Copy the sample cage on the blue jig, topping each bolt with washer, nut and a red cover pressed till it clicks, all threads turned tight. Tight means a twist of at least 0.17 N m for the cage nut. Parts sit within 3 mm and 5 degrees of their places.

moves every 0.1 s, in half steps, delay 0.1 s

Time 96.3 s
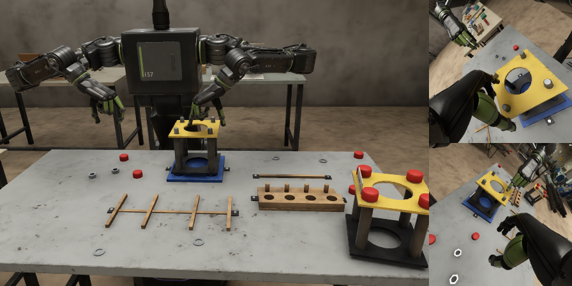C523 R412583506500600500600500491055t515512625i524582625m506582625r490540566l479539559e329556547 L490588507500600500600500492071t515511623i516395624m506456581r490460566l479461560e575547545

Lm500501494
Lm500500495
Lm500500496 B502504500
B507515500
R502498500 B515529500
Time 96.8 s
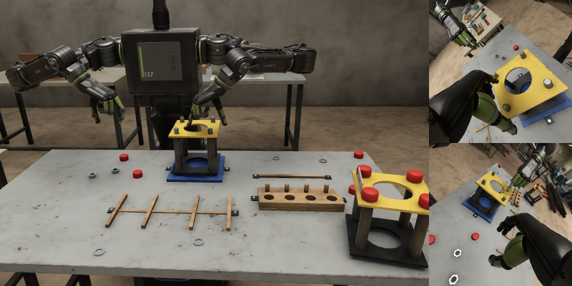C523 R413583506500600499600500491055t515512625i524582625m506582625r490540566l479539559e331556546 L491588507501600500600499492072t515512623i515395624m506457574r490460566l479461560e577547543

B521540500
B524545500
B522543500
B518535499
B511521499
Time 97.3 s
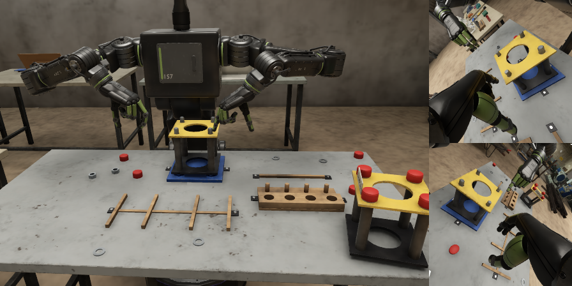C523 R436583491499600500600501491055t515512625i524582625m506582625r490540566l479539559e351556533 L514589492500600501600500492071t515512623i515395624m506457574r490460566l479461560e598547530

hold
hold
hold
hold
hold
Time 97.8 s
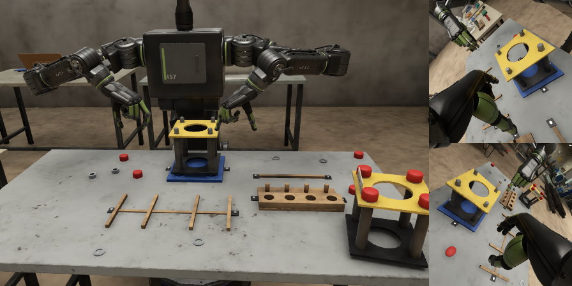C523 R435583492500600499600500491055t515512625i524582625m506582625r490540566l479539559e352556532 L513588493501600500600499491071t515512623i515395624m506457574r490460566l479461560e599547529

hold
hold
hold
hold
hold
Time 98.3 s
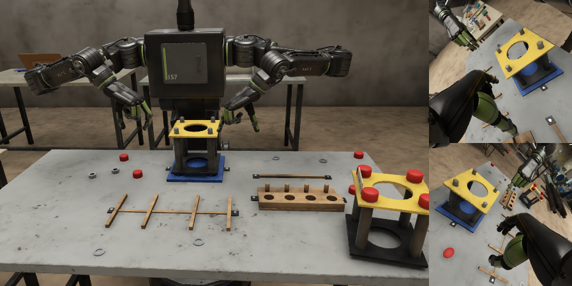C523 R436583491500600500600500491055t515512625i524582625m506582625r490540566l479539559e353556532 L514588492500600500600500492071t515512623i515395624m506457574r490460566l479461560e599547529

L492512481500496500500t500490501i500510501
L483526460500494500500t500489501i500512501
L475536443500492500500t500487500i500513500
L470540433500490500500t500490497i500512490
L468542431500488500500t500489490i500514483
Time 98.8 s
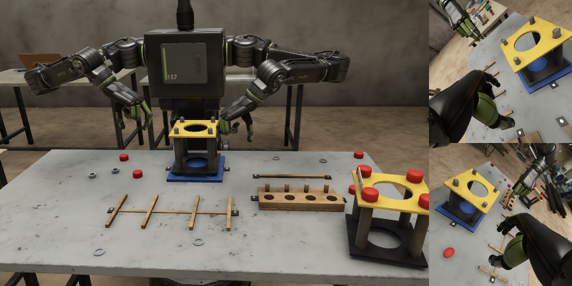C523 R436583491500600500600500491055t515512625i524582625m506582625r490540566l479539559e353556532 L509596480500600501600500498048t516497624i515412623m506457574r490460566l479461560e594551520

L466542432498488500500t500488483i500511484
L466540432498490500500t500491486i500504492
L466538432498492500500t500495492i501503498e454518453
L468540431498492500500t500496497
L467540429498490500500t500499500i500502499
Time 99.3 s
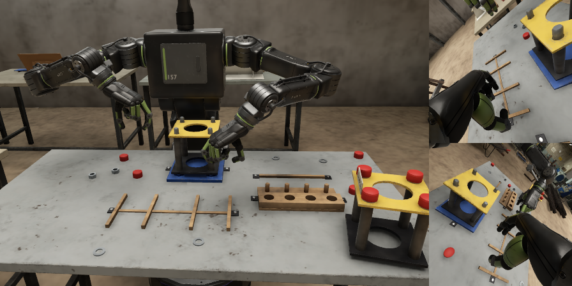C523 R436583491500600500600500491055t515512625i524582625m506582625r490540566l479539559e353556532 L500607461500600501600500507028t516483607i516424608m506457574r490460566l479461560e582558508

L467542429498490500500t500495499i500506498m500500499r500500499l500500499
L467540429498490500500t500498500i500501500m500499500r500500501l500499500
L467540429498490500500t501494498i501504499m500500499r500500499l500499499
L467540429498490500500t501500500i500498501m500500501r500500501l500500501
L467540429498490500500t500501500
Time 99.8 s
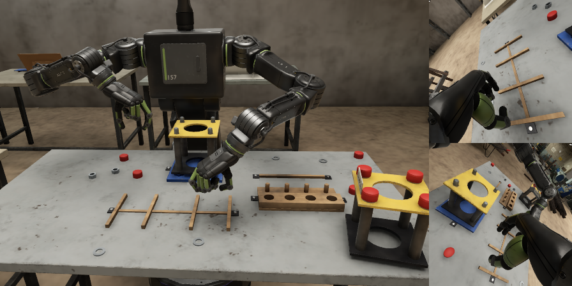C523 R436583491500600500600500491055t515512625i524582625m506582625r490540566l479539559e353556532 L491619441499600501599500516021t517478606i517428607m506456574r490460566l479461559e565564497

L467540429498488498500e422512469
L470540431498486498500e414510468
L470538431498486500500l500500499e406510475
L475534445498490500500
L483526460498492500500
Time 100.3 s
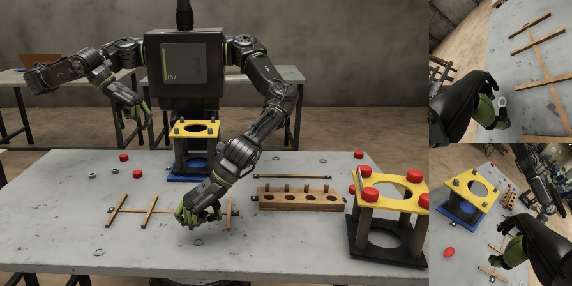C523 R436583491500600500600500491055t515512625i524582625m506582625r490540566l479539559e353556532 L483630423500600502596500526024t516480606i517426608m506456574r490460567l478461560e542567490

L491514479498494500500
hold
hold
hold
hold
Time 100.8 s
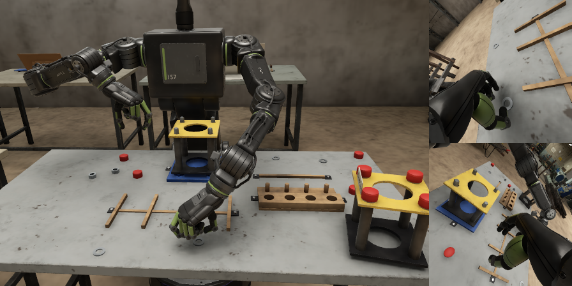C523 R436583491500600500600500491055t515512625i524582625m506582625r490540566l479539559e353556532 L482632420500600501596500529024t516480606i517426608m506456574r490460567l478461559e537568489

hold
L506508503
L510520503
L508524503
L506522503
L504518503
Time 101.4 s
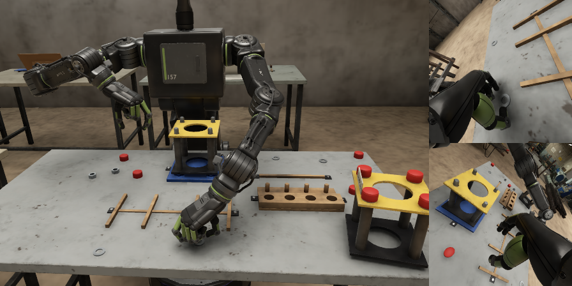C523 R436583491500600500600500491055t515512625i524582625m506582625r490540566l479539559e353556532 L483637419499600501596500529024t516480606i517426608m506456574r490460567l478461559e536570490

L502510504
L500502504
L502502504
L502502504500500500500i499499501
Li499498501
Lt501496500i500504501
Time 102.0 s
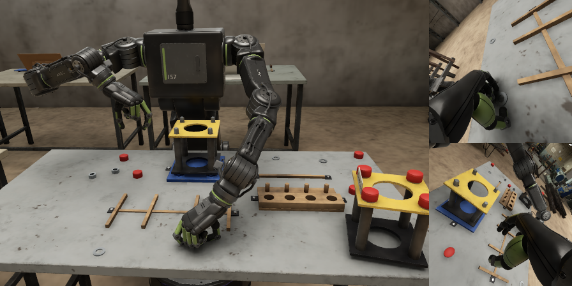C523 R436583491500600500600500491055t515512625i524582625m506582625r490540566l479539559e353556532 L483639419499600501596501529024t516480606i517427607m506456574r490460567l478461559e534571490

hold
L502500502500500500500
Lt500497500i500504501
Li500504501
Lt500497500i500505500
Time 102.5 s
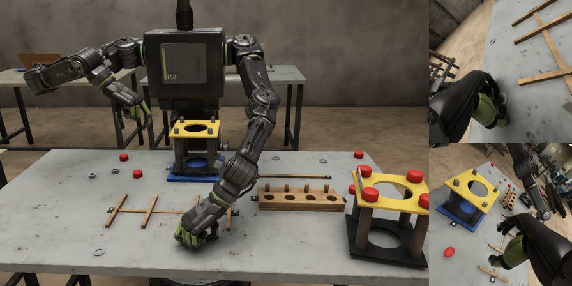C523 R436583491500600500600500491055t515512625i524582625m506582625r490540566l479539559e353556532 L483639419498600501596501529016t517475606i517432607m506457574r490460567l478461559e534571490

Lt501497500i501505500
Lt501497500i501505500
Lt500501500i500501500r500500499
Lt500498499i500503499m500500498r500500497l501500498
Lm500500497
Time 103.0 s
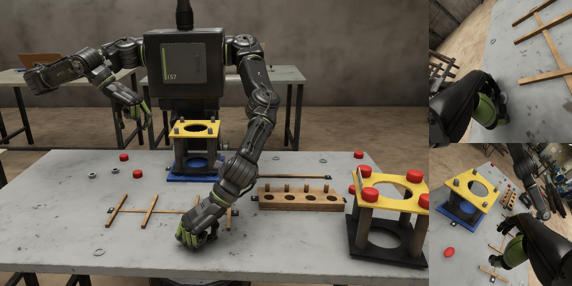C523 R436583491500600500600500491055t515512625i524582625m506582625r490540566l479539559e353556532 L483639419499600501596501529014t517474606i518435607m506457574r490460565l479461559e534571490

Lt500496499i501504499m500500497r500500497l501499497
Lm500500497r500500497
Lm500500497r500500497l500500498
Lm500500497r500500497l500500498
hold
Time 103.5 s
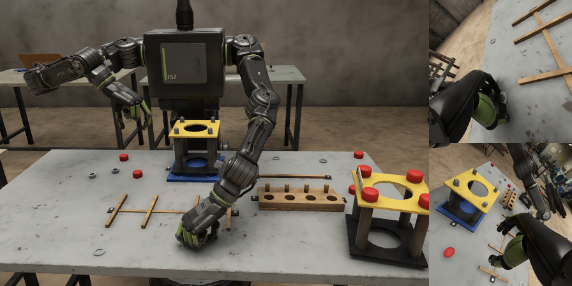C523 R436583491500600500600500491055t515512625i524582625m506582625r490540566l479539559e353556532 L483639419499600501596501529013t518473607i518435608m506456569r490460561l479460555e534571490

L502492504m500500497r500499497l500499498
L503482506
L510472513
L521464524m500499498r500499499l500499499
L539454542
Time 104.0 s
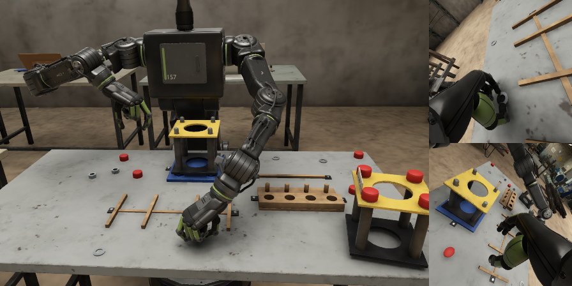C523 R436583491500600500600500491055t515512625i524582625m506582625r490540566l479539559e353556532 L485634421499600501596501529013t518473607i518435608m506456566r490459558l478459553e543570491

L553448558e610478523
L561444571
L561444573
L563444575
L561444575
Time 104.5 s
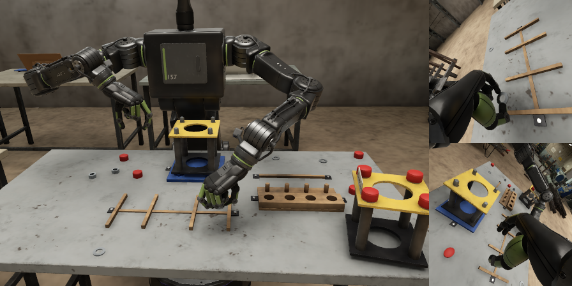C523 R436583491500600500600500491055t515512625i524582625m506582625r490540566l479539559e353556532 L501620439499600500596501529013t518473607i518435608m506455564r490458558l478459552e572563501

L563444575
L561448575
L562450577e568464562
L562448579e565460569
L562448579
